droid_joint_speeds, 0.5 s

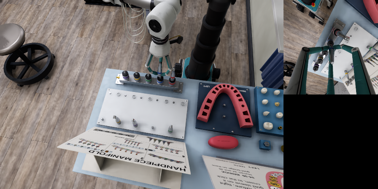R joints 50 61 -65 136 66 -94 68, 421 -232 115, 5 0 -100, 100 2 5, 14, tips 0 -12 199, 14 8 199, -11 7 199. Torso joints 489. Base. Camera 906 -146 868, -42 -17 -89, -22 97 -8

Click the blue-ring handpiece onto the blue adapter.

[0.00, 0.00, 0.00, 0.00, -0.01, 0.00, 0.00, 1.00, 0.000, 0.000, 0.000, 0.000, 0.000, 0.000, 0.001, 0.003, 0.000, 0.000, 0.000, 0.000, 0.000]
